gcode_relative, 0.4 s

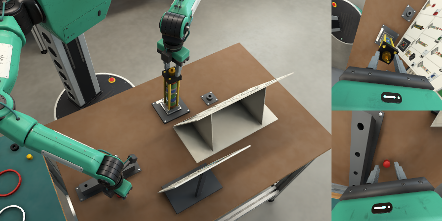R 707 -397 34, -1 0 -100, 98 18 0, 44. L 599 28 255, 0 0 -100, 100 0 0, 42. Camera 1061 -548 1080, -36 42 -83, 76 65 0

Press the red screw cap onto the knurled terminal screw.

T1 G91 G1 X0.0 Y0.2 Z-14.1
T2 G91 G1 X0.0 Y-0.1 Z0.0
